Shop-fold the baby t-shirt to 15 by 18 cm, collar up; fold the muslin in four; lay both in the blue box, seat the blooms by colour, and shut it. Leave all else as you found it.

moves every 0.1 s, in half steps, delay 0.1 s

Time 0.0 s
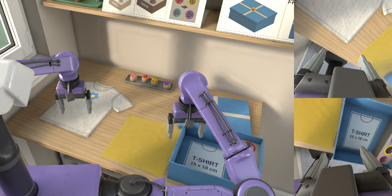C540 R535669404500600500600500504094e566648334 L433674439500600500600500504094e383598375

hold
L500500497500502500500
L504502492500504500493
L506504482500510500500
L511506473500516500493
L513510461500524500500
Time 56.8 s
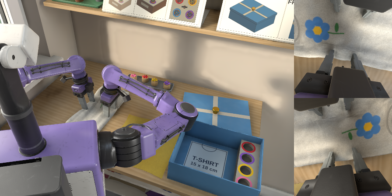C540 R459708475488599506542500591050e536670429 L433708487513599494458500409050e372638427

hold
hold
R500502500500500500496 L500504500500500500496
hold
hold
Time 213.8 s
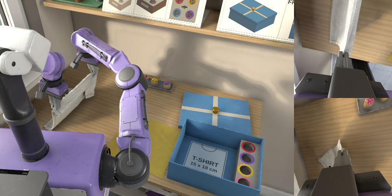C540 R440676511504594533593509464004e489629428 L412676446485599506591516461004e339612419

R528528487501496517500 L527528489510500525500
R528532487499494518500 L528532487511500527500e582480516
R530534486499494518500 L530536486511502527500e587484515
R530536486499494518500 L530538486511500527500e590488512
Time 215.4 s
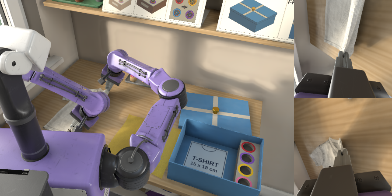C540 R456696504470591528587538469004e523639423 L427696439443579524572562469004e386608421

R524524488493500508500 L527524489
R526522487492500506500 L527522489
R526520487493500503500 L527520486
R528518487493500503500 L528518487
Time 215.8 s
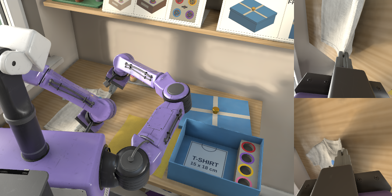C540 R460700502466591524585541467004e528642421 L432700437441577526571564470004e394612422

R528516487494500502500 L527516489
R528516487494500502500 L527516489
R528514487494500502500 L527514489
R526512487494500502500 L526512487
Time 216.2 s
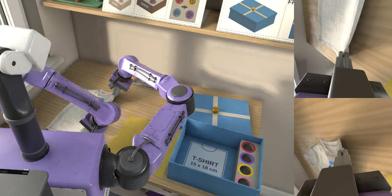C540 R464702500465591521585541466004e531643420 L436702435441577526570564470004e398614421

R525512490494500502500 L525510490e517518502
R524510488493500501500 L524510488499500498500e512524508
R522510490493500501500 L524510488497500497500e504526515
R524508491493500498500 L522510490498500494500e500524516
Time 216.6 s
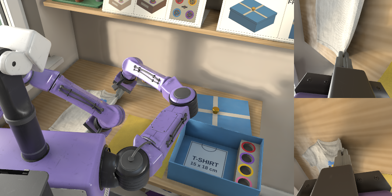C540 R467704498464592519585540465004e533644419 L439704434441577526571564470004e400616421

R522508490493500498500 L522508490495502491500e495522517
R521506491493500495500 L521506491497500490500
R519504492495500494500 L518504493496500488500
R516504495495500491500 L516504495494500487500
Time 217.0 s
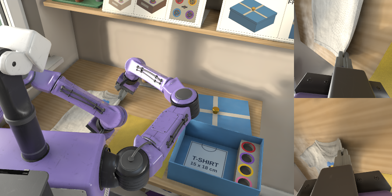C540 R471705497466593515585537463004e534644418 L443705432445580524574560468004e400620423

R515502493495500491500 L515504493492500483500
R513502494494500489500 L513504494492500481500
R511502494494500489500 L512502496492500481500
R509502495495500491500 L509500495492500483500
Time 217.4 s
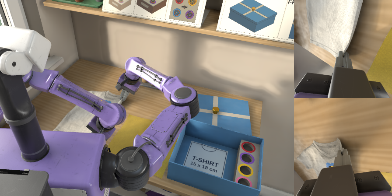C540 R473705496471595512587532462004e533643418 L445705431453586521579552466004e396621426

hold
R504500499499500496500 L503502497
R502500499
hold
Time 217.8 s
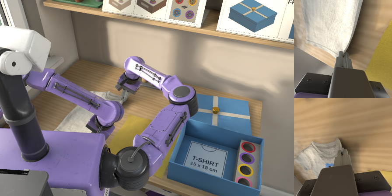C540 R474706496473596511588529462004e532643419 L446706431456588518581547465004e394621427

L500500500
L500498500502500499500
hold
hold
R500500500500500500510 L500500500500500500510
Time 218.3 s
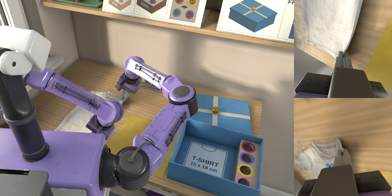C540 R474706496474596511588529462004e532642419 L446706431457588519581547465004e394621427

R500500500500500500505 L500500500500500500504
R500500500500500500507 L500500500500500500506
hold
hold
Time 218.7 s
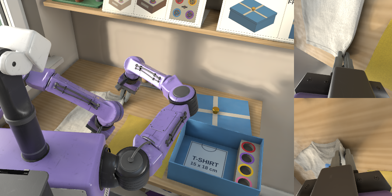C540 R474706496474596511588529462016e532642419 L446706431457588519581547465016e394621427

hold
R500500500500500500505 L500500500500500500505
R502498499 L502500499
R502496499500500500503 L503498497500500500503
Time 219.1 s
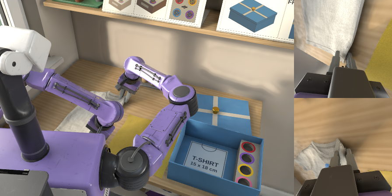C540 R474706496474596511588529462021e532642419 L446706431457588519581547465021e394621427

R506494498 L505496496
R507492497 L507492497e501502502
R509490495 L509488495
R511488494500500500503e511504494 L511488494499500498503
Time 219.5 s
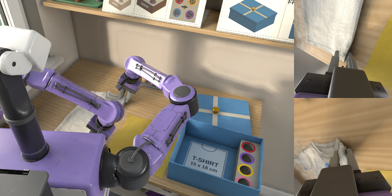C540 R475705495474596511588529462024e533642418 L447705431457588519581547465024e395621426

R513486494e509500495 L512486496
R513482494e511498491 L513484494
R513480494499500498500e508490491 L513480494499500498500
R513480494500500497503e508490491 L515480493497500497503
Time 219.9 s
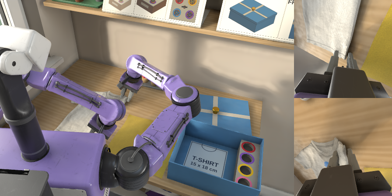C540 R477702494474596511588529462027e535642417 L449702430457589518581546465027e395620426

R513478494e505490496 L513478494499500496500
R512478496499500496503e505492493 L511478494499500496504
R506476498 L506476498498500494500
R502476499496500495505 L500476500497500493504
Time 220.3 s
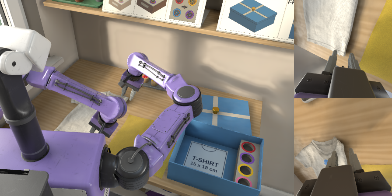C540 R479699494475596511588527462033e535640416 L451699429459590518582544465034e395619425

R496474501497500493500 L496474501496500488500
R491472502495500491500 L493474503493500485500
R488474504497500490500 L488474504493500482500
R484476505496500488500 L485476507492500481500
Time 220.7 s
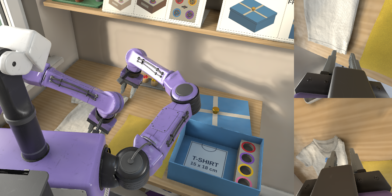C540 R478696494478597509589524461038e534638417 L450696429464592516585539464038e391618426

R481480508496500488500 L481480508491500479500
R475482510494500487503 L475484510491500479503e425510522
R467486514493500485500 L467486514490500478500e414516524
R460488517493500485500 L460488517490500475500e401522524
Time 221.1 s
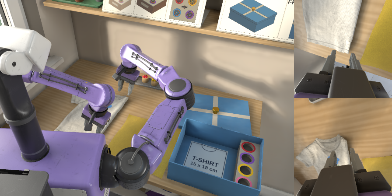C540 R475693495484599507590517461041e529636419 L447693430474596512588528462041e382617429

R455488518493500485500 L455490518489500473500e395526520
R454490519495500484500 L454490519489500473500e396528515
R459492516494500487500 L459492516490500478500e409528509
R467494514496500488500 L467494514492500483500
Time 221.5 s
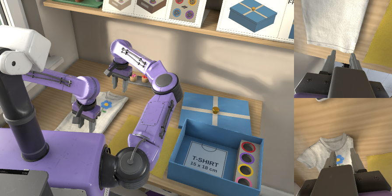C540 R469691498492600503591508461041e519634424 L441691433488599506591514461041e367621432

R479496509 L478496508
L488498504498500494500
hold
hold
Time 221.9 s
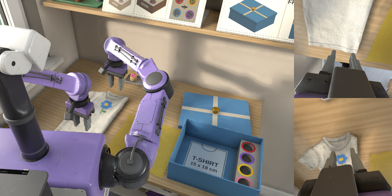C540 R465691499496600501592504460041e511633427 L437691434494600503591507460041e358624433

L500500500
hold
hold
Le505478491
Le513448474
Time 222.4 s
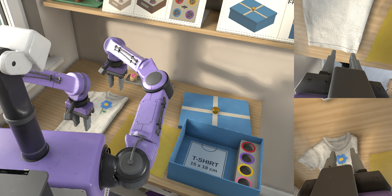C540 R465691499496600501592504460041e511633427 L437691434494600503592507460041e358623432

Le520420458
Le527406445
L500498500500500500500e534404437
Le540406429
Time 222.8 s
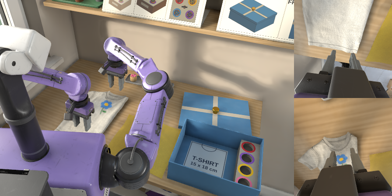C540 R465691499496600501592504460041e511633427 L437691434494600503591507460041e361611426

Le546412424
Le549420424
L500498503e539442440
hold
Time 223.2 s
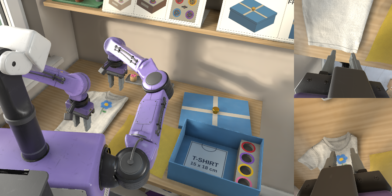C540 R466690499496600501592504460041e511633427 L437691434494600503591507460041e368599415

hold
hold
hold
hold
R494502502502500499500 L496502501
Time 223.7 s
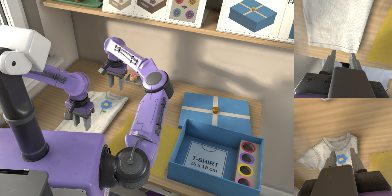C540 R465691499496600501592504460041e511633427 L437691435494600503592507460041e369597413

R487504503 L487504503
R475510507505500496500 L477510506499500498500
R465514511506500495500 L465514511497500497500
R452518513508500494500 L454518514498500494500
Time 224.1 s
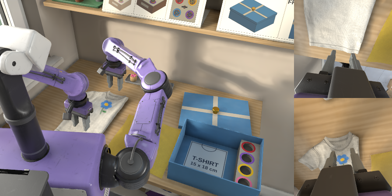C540 R463692500498600503592503460041e509634427 L435692435494600503591506460041e367597413

R444520517508500494500 L446520516498500494500
R439524516509500492500e444516514 L440524518498500494500
R438526519509500492500e440518512 L437526518498500494500
R438528519511500491500e439520511 L438528519498500494500
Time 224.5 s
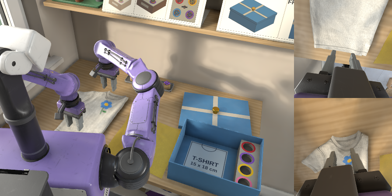C540 R454695503501600507592502461041e501635429 L427695438497600501592503460041e359599414

R443528518509500492500e441522509 L443528518
R450528515508500494500 L450528515497500497500
R460528512507500497500 L460528512
R472528510506500498500 L472528510
